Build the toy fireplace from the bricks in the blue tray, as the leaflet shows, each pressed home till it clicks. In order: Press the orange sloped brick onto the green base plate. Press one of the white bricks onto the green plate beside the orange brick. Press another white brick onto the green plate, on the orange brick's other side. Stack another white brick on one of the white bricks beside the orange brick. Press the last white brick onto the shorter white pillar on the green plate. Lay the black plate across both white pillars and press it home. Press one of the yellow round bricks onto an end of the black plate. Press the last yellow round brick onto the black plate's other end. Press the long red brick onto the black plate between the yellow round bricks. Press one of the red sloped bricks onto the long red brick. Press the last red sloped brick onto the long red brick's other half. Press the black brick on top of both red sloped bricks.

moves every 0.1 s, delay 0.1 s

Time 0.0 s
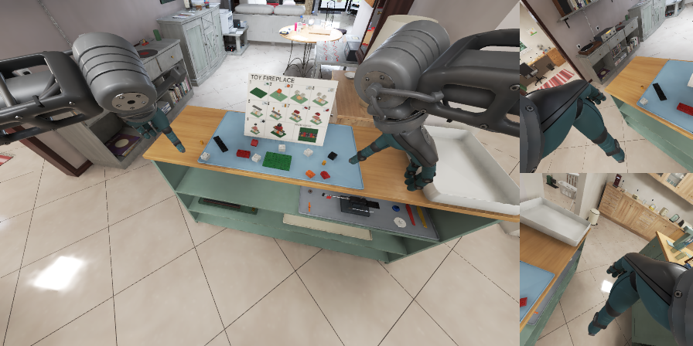C551 R567571312496599514594508466096t515488623i521606624m504606625r487607622e587512235 L440573339512599512577498436096t515512623i521394624m504394625r487393622e379533265

hold
R499501500
R497503501500500503500
R491507502501500506500
R486512502501501511500
R479516503501502515500
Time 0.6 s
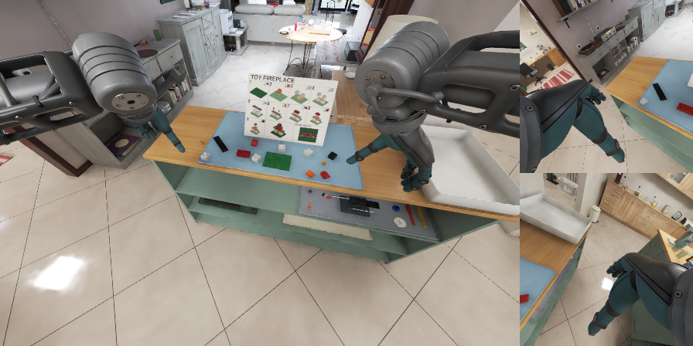C551 R566572313492599514593512466096t515488623i521606624m504606625r487607622e588513235 L440573339512599512577498436096t515512623i521394624m504394625r487393622e379533265

R473518503502503520500
R466518503502504524500
R461516503502506528500
R456512503501509532500
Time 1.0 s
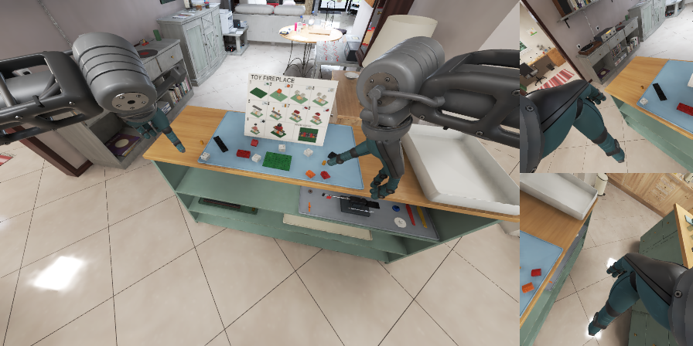C551 R554579314467593518585537464096t515488623i521606624m504606625r487607622e593518237 L440573339512599512577498436096t515512623i521394624m504394625r487393622e379533265

R453506503500512536500e525529506
R453497504498516540500e527533504
R457486506495519543500e528535502
R463475508493523545500e528537499
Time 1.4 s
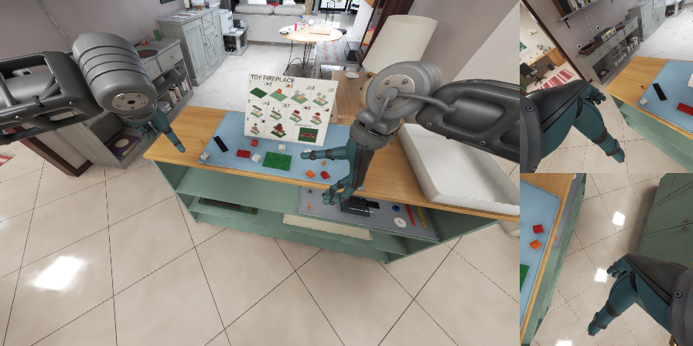C551 R533581316431567527550572452096t515488623i521606624m504606625r487607622e602529240 L440573339512599512577498436096t515512623i521394624m504394625r487393622e379533265

R473464512489526547500e529539495
R486458515484528549500e528541492
R499455517479529549500e527542489
R509459517473528548500e524542488
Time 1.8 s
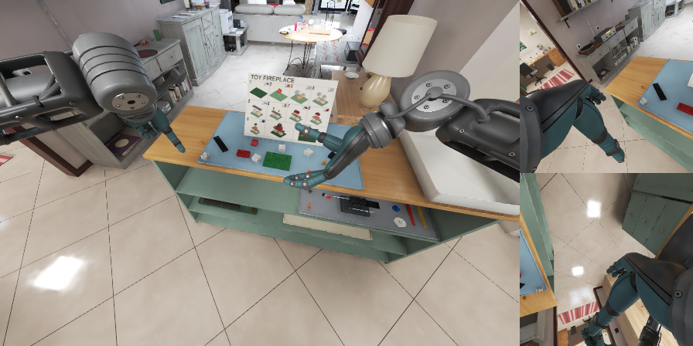C551 R521566322416519550478574436096t515488623i521606624m504606625r487607622e613544238 L440573339512599512577498436096t515512623i521394624m504394625r487393622e379533265

R515467515468525547500
R520477514463522545500
R525486514460519544500
R530492515458517543500
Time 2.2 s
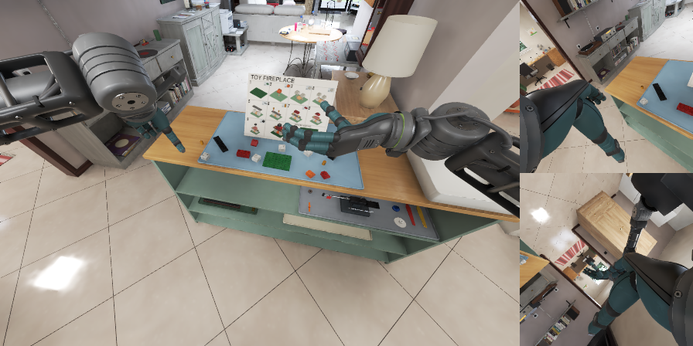C551 R527552329436498577423509437096t515488623i521606624m504606625r487607622e622559233 L440573339512599512577498436096t515512623i521394624m504394625r487393622e379533265

R531495516456515542500
R529494517456513540500
R524492517456511539500
R519491515457509538500
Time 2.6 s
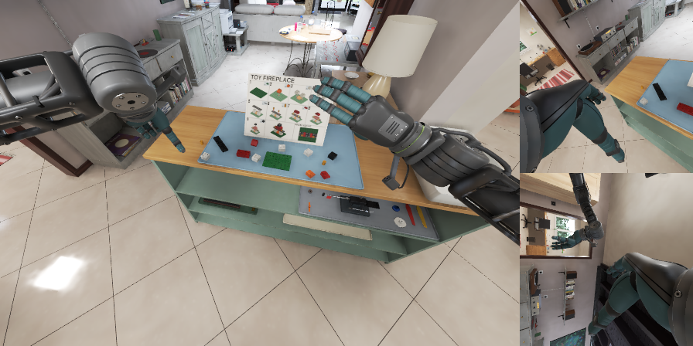C551 R540549336452516586431433474096t515488623i521606624m504606625r487607622e626570227 L440573339512599512577498436096t515512623i521394624m504394625r487393622e379533265

R512491512457507537500
R506494507457504535500
R501498502457502533500e499502502
R497503496457500531500e499503502
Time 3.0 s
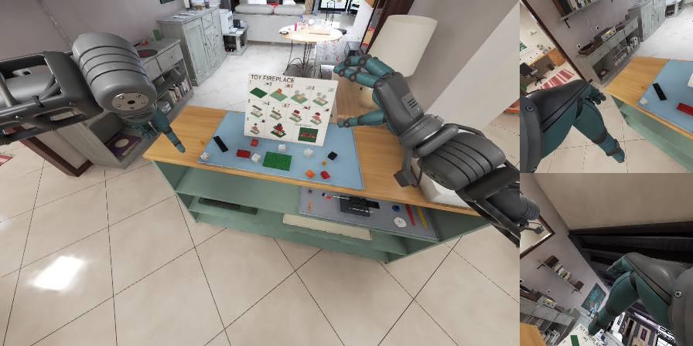C551 R545547341445540574477408532096t515488623i521606624m504606625r487607622e626573226 L440573339512599512577498436096t515512623i521394624m504394625r487393622e379533265

R494508490458499528500e498506503
R495511484460499523500e501505498
R499514480463500517500e503502494
R506517478468502509500e506500489
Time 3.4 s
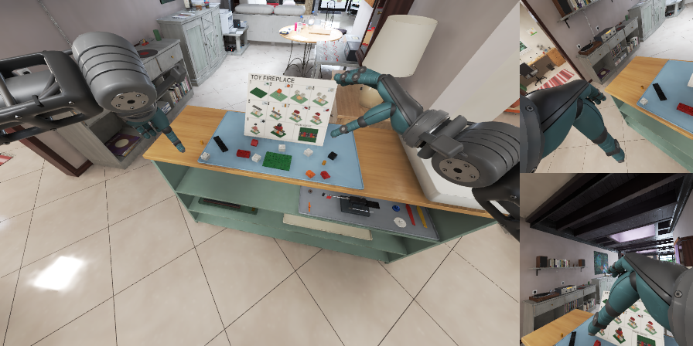C551 R543550336426549546509440580096t515488623i521606624m504606625r487607622e626575227 L440573339512599512577498436096t515512623i521394624m504394625r487393622e379533265

R514520478474505502500e507498486
R521522478479506497500e508500483
R526521479482507494500e508497482
R528521480485508491500e508497481
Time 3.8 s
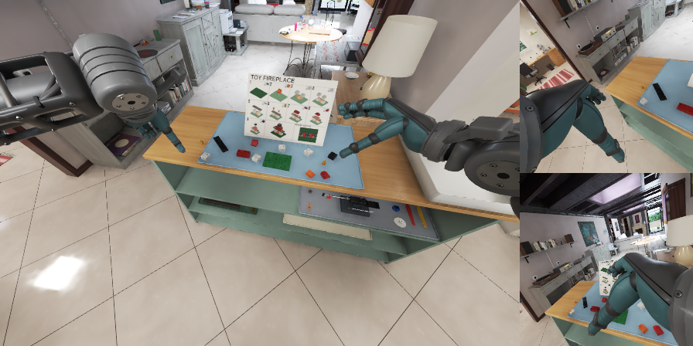C551 R548558326424558529519477595096t515488623i521606624m504606625r487607622e629574222 L440573339512599512577498436096t515512623i521394624m504394625r487393622e379533265

R528518481488508490500e507498482
R527516483489508492500
R524514485491507493500
R520511487492506494500
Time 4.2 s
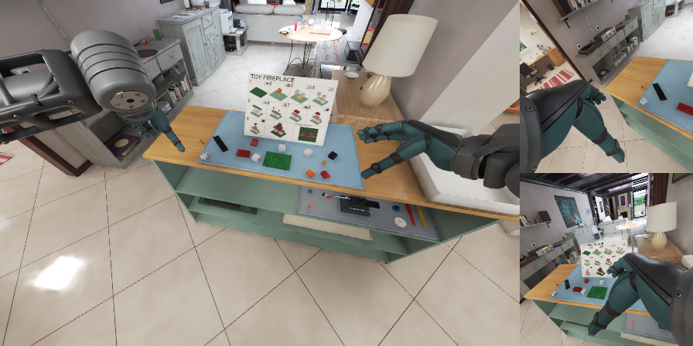C551 R560566318434571525528493596096t515488623i521606624m504606625r487607622e631573214 L440573339512599512577498436096t515512623i521394624m504394625r487393622e379533265

R516509488494504495500
R511506491495503496500
R508503494497502497500
hold
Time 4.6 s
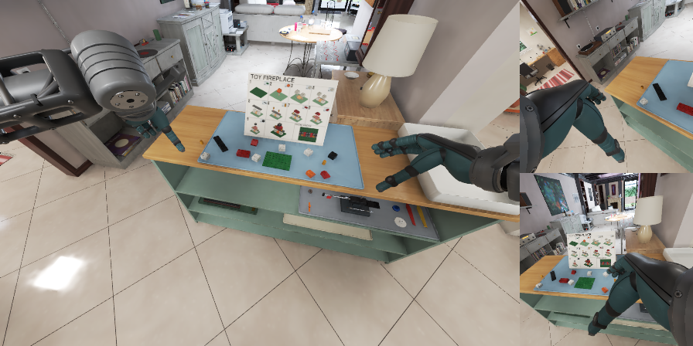C551 R567570313441578522535499594096t515488623i521606624m504606625r487607622e633572209 L440573339512599512577498436096t515512623i521394624m504394625r487393622e379533265

R501500499
hold
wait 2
B503500500
B513500500
